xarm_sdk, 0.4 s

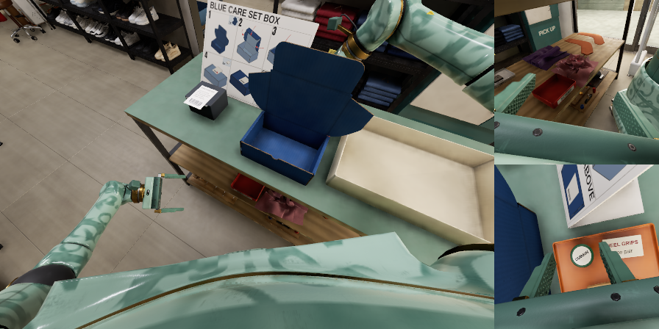R 610 -288 953, 24 37 -90, 81 -59 -2, 61. L 405 210 695, -2 -96 -26, -95 10 -28, 110. Base. Camera 159 -8 1289, 49 -6 -87, -13 -99 0
right.set_servo_cartesian([609.8, -287.5, 953.2, -178.7, -26.2, 53.5])
right.set_gripper_position(474)
left.set_servo_cartesian([404.5, 210.3, 695.0, -132.9, -67.3, -140.6])
left.set_gripper_position(850)
base.move(0.0, 0.0, 0.0)

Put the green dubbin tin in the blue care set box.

right.set_servo_cartesian([595.2, -319.0, 887.9, -179.3, -32.4, 67.6])
right.set_gripper_position(582)
left.set_servo_cartesian([404.6, 209.9, 695.0, -132.9, -67.3, -140.5])
